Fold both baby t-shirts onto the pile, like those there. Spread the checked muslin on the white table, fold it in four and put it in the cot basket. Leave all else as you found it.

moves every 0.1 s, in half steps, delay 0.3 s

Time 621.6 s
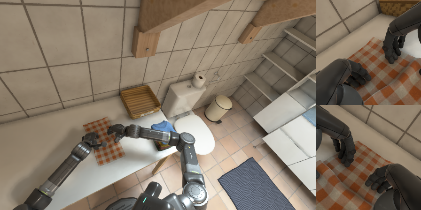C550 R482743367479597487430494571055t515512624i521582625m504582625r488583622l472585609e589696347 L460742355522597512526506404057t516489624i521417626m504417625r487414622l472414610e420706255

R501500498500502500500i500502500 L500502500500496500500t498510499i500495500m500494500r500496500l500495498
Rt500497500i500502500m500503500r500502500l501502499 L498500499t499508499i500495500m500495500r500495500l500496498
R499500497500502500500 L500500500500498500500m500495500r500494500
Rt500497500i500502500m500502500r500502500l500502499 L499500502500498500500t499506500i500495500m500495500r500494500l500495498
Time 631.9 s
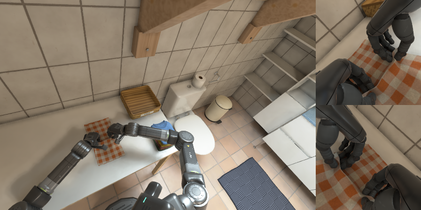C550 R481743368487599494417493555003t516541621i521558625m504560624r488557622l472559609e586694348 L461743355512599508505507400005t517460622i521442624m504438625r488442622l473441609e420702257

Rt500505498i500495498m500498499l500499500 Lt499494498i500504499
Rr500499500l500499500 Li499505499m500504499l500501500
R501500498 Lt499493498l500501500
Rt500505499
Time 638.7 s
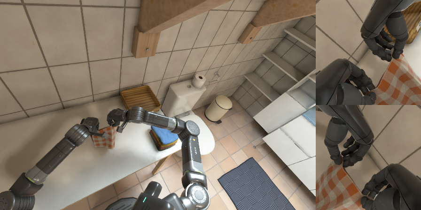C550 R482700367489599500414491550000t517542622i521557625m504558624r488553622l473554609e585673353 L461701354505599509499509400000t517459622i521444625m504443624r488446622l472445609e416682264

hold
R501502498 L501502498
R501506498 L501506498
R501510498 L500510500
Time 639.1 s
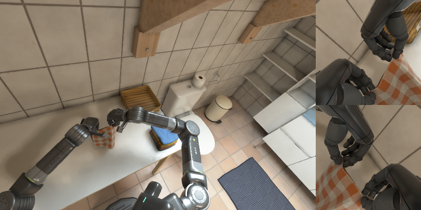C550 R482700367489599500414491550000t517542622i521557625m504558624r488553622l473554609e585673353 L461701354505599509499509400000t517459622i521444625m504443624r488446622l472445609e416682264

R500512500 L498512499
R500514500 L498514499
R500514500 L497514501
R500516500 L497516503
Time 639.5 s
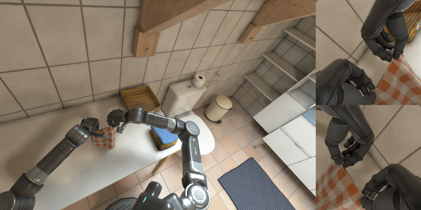C550 R482703367489599500414491550000t517542622i521557625m504558624r488553622l473554609e586675353 L461703354505599509499509400000t517459622i521444625m504443624r488446622l472445609e416683264

R499516502 L498518504e499504497
R496518505 L496518505
R495518507 L492518508
R493520512 L490520513
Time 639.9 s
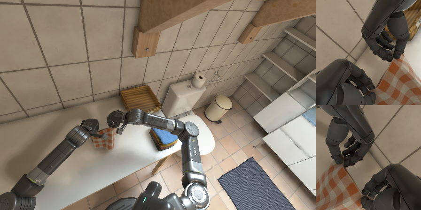C550 R482706367489599500414491550000t517542622i521557625m504558624r488553622l473554609e586676353 L461706355505599509499509400000t517459622i521444625m504443624r488446622l472445609e416684264

R491522516 L490522518
R487524521 L489522521
R486524522 L486522522
R485522526e485504500 L484522523
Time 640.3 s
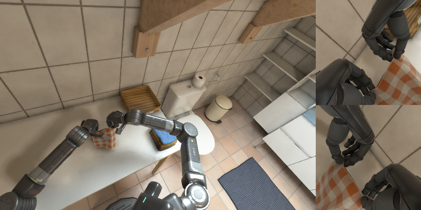C550 R481710370489599500414491550000t517542622i521557625m504558624r488553622l473554609e585678353 L459711358505599509499509400000t516459622i521444625m504443624r488446622l472445609e416685264

R484522528 L485524526
R483522530 L484524528
R484526528 L484524528
R484524528 L484524528
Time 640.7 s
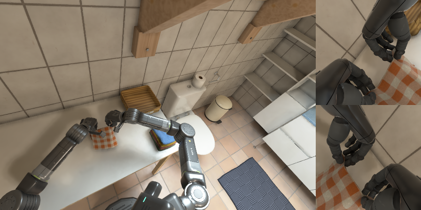C550 R477716375490599500414491550000t517542622i521557625m504558624r488553622l473554609e582680353 L456716363505599509499509400000t516459622i521444625m504443624r488446622l472445609e418687265

R485522526 L485524526
R485520524504502502500 L486522522504500502500
R489520521507502503500 L487520521505500504500
R488520519509500504500 L488520519507500505500
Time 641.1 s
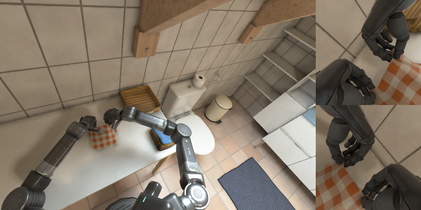C550 R474721381490599500414491550000t517542622i521557625m504558624r488553622l473554609e577682352 L453721369505599509499509400000t516459622i521444625m504443624r488446622l472445609e421689268

R490520520509500504500 L488520519508500506500
R488520519509500504500 L490520520508498508500
R488520519509500504500 L490520520508498508500
R489518517509500504500 L490518518508500506500
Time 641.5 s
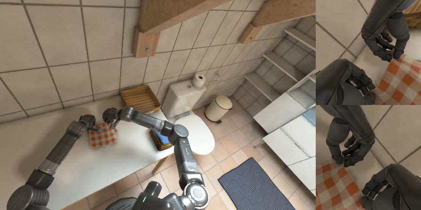C550 R471726386488599504414487550000t517542622i521557625m504558624r488553622l473554609e574684352 L450726374503599512499512401000t516459622i521444625m504443624r488446622l472445609e423691270

R491518516510502502500 L489518515508500506500
R491516516508502501500 L489516515507500505500
R492516514507500503500 L490516513507500505500
R492516514507500503500 L492516514507500505500
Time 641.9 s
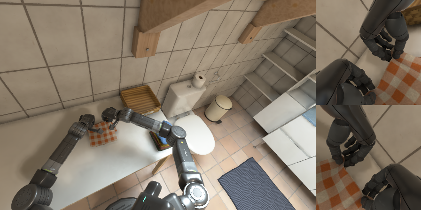C550 R468731391485598511415482549000t517542622i521557625m504558624r488553622l473554609e571688351 L447731379498598518499518402000t516459622i521444625m504443624r488446622l472445609e426694271

R492516514507500503500 L492516514506500507500
R493512512507500503500 L493512512507500505500
R494510510507500503500 L494510510507500505500
R494510510508500501500 L494510510505498504500
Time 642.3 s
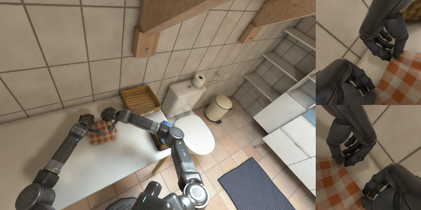C550 R466735394484597515415478548000t517543622i521557625m504558624r488553622l473554609e570689350 L445735382495597522498522402000t516459622i521444625m504443624r488446622l472445609e427695271

R494510510 L494510508505500504500
R494510508506500502500 L494510508505500504500
R496508505 L495508507
R499504502
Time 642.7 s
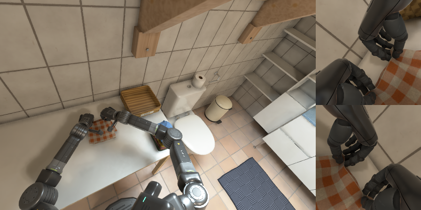C550 R465737397483596521415475547000t517543622i521557625m504558624r488553622l473554609e568691349 L444737385491596525498525403000t516459622i521444625m504443624r488446622l472445609e429696272

hold
L501498498
hold
R500496500
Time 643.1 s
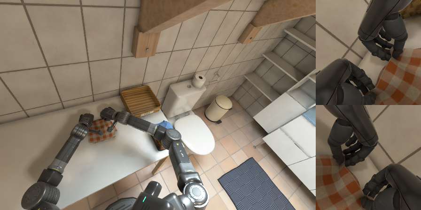C550 R464739399482596522416473547000t517543622i521557625m504558624r488553622l473554609e566692349 L443739387490596527497527404000t516459622i521444625m504444624r488446622l472445609e430697273

R498494504 L497494501
R496490505 L496490505e501488509
R494488508502500501500e488486504 L494486510e504484512
R494488510 L494488510
R493488512 L493490512
R493492512 L493492512502500501500
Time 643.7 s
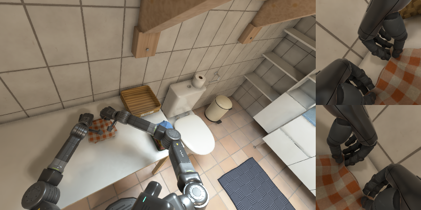C550 R463738400482596522416473547000t517543622i521557625m504558624r488553622l473554609e566692349 L442738387490596527497527404000t516459622i521444625m504444624r488446622l472445609e430696274

R492494514502500501500 L492494514504500502500
R493496512504500502500 L493498512504500502500
R493500512507500503500 L493502512505500504500
R493504512509500504500 L493504512508500506500
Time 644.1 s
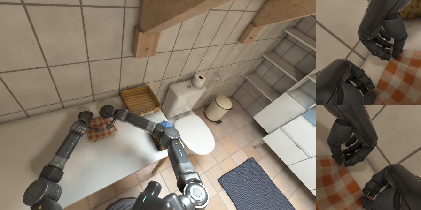C550 R462737403481596523416472546000t517543622i521557625m504558624r488553622l473554609e562689349 L440737391490596528497527404000t516459622i521444625m504444624r488446622l472445609e432694277

R494510510508500506500 L494508510508500506500
R494510508507502505500 L494510508509500504500
R495510507507502505500 L494510508507500503500
R495508507506500502500 L495508507506500502500
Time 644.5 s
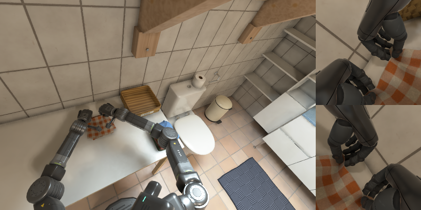C550 R460737406479594526416469545000t517543622i521557625m504558624r488553622l473554609e560690348 L439737394488594531496531405000t516459622i521444625m504444624r488446622l472445609e434694278

L497504503
R500500500502500501500
hold
hold
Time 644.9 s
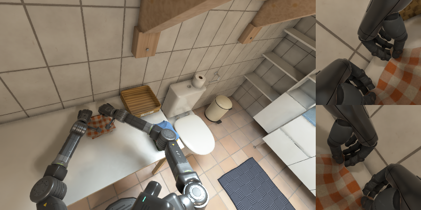C550 R459740408477592531418465544000t517543622i521557625m504558624r488553622l473554609e559692347 L438740396486592535496535406000t516459622i521443625m504444624r488446622l472445609e436696278

hold
R503490493498500499500 L503490493
R506484490 L505484489498500499500
R508476486496500498500 L506478485496500498500
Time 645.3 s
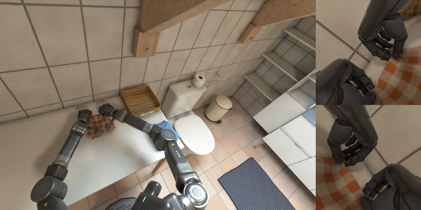C550 R458740408477592531418464544000t517543622i521557625m504558624r488553622l473554609e559693347 L437740396485592536496535407000t516459622i521443625m504444624r488446622l472445609e436696279

R509476484497500497500 L509476484496500498500
R510474482495500496500 L510472482496500498500
R510474480494500498500 L510472482494500498500
R510468480494500498500 L509470480493500495500
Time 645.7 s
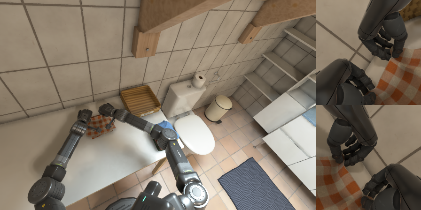C550 R459737407478593529417466545000t517543622i521557625m504558624r488553622l473554609e560692348 L438737394486593534496534406000t516459622i521443625m504444624r488446622l472445609e434696277

R510466480494500498500 L511468479493500495500
R511464479495500496500 L511466479494500498500
R512464477493500495500 L511464479494500498500
R512462477493500497500 L514462478493500497500e486478496
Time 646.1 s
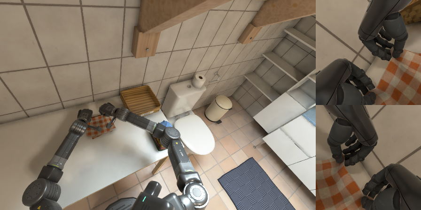C550 R461732403479594526417469546000t517543622i521557625m504558624r488553622l473554609e564690349 L440732391488594531497530405000t516459622i521443625m504444624r488446622l472445609e431694276

R512460477493498497500 L512458477493500495500e484476496
R514458478493498495500 L513458475493500495500
R515454476493498495500 L515456474493498495500
R515454474493500497500e514472508 L515454474493498497500
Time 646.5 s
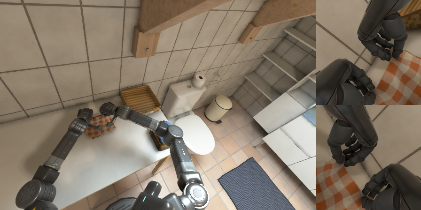C550 R464725399482596522416473547000t517543622i521557625m504558624r488553622l473554609e567686351 L443725387490596527497526404000t516459622i521443625m504444624r488446622l472445609e428691274

R518452473493500497500 L518452473493498497500
R518450473493498495500 L520450474493498497500
R520448474493498495500 L520450474493498497500
R520448474493498495500 L520448474493498495500
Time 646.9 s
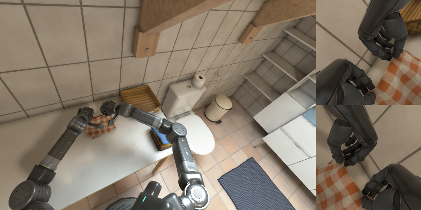C550 R467716394484597517415478548000t517543622i521557625m504558624r488553622l473554609e570681352 L446716381493597522499522402000t516459622i521443625m504444624r488446622l472445609e425687273

R521448476493498497500 L520448474493500495500
R519450480493498497500 L518448477493500497500
R518450484494498498500 L519450480493498497500
R514452487495496496500 L520452484495496496500e502468510
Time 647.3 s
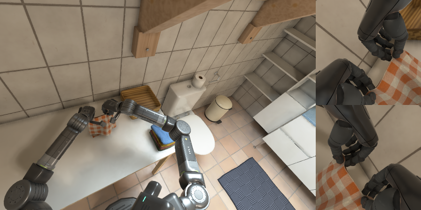C550 R471706388487598512414483548000t517543622i521557625m504558624r488553622l473554609e574676353 L450706376495598517501517402000t516459622i521444625m504444624r488446622l472445609e423683273

R515454491495496496500 L517454485495496496500
R516456494497494497500 L517454490496496498500
R519458497496494498500 L521458491498496499500
R520458500498494499500 L524460495498494499500
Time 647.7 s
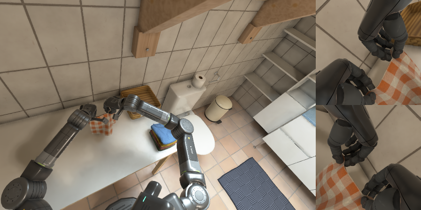C550 R475696385489599508412487546000t517543622i521557625m504558624r488553622l473554609e576671354 L454696373498599513503513401000t516459622i521444625m504444624r488446622l472445609e423677274

R521460502498494499500 L523460497498494499500
R521464502498494499500e506478500 L524462499498494499500
R520466504498496499500 L523464501498494499500
R520466504499496497500 L522468500
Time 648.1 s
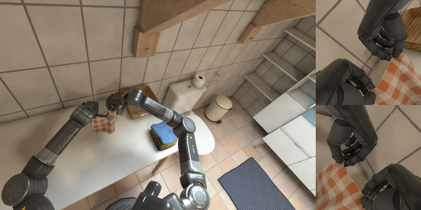C550 R478688385490599506410488543000t517543622i521557625m504558624r488553622l473554609e577667354 L458688371498599511507511401000t516459622i521444625m504444624r488446622l472445609e425672276

R520470504499496497500 L519472501498496499500
R516472504498496499500 L517474501
R513476505500496500500 L516478503501496498500
R508486501 L509484499
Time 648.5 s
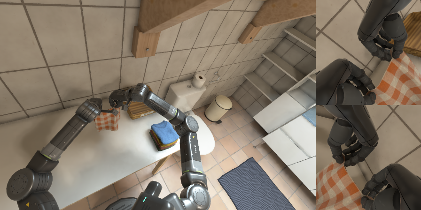C550 R483681386491600504409490540000t517543622i521557625m504558624r488553622l473554609e579663354 L463681372498599510510510401000t516459622i521444625m504444624r488446622l472445609e428667280

hold
hold
hold
hold
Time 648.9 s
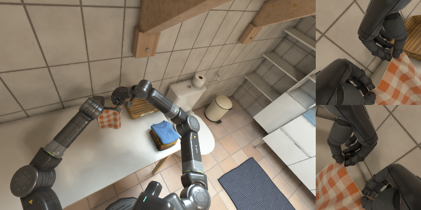C550 R485678387491600504408490538000t517543622i521557625m504558624r488553622l473554609e580662354 L466678373499600510513510401000t516459622i521443625m504444624r488446622l472445609e431664282

R499498497
hold
L497500497
hold
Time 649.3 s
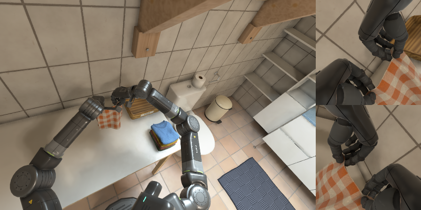C550 R485678387491600504408490538000t517543622i521557625m504558624r488553622l473554609e580662354 L466678373499600510513510401000t516459622i521444625m504444624r488446622l472445609e431664282

hold
R499498497 L500496496
hold
hold
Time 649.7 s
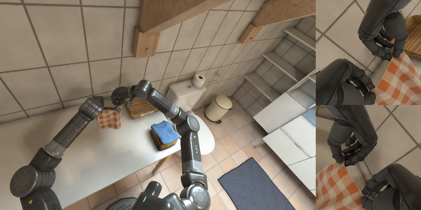C550 R485678387491600504408490538000t517543622i521557625m504558624r488553622l473554609e580662354 L465678373499600510513510401000t516459622i521443625m504444624r488446622l472445609e431664282

hold
hold
B503494498
B509483494
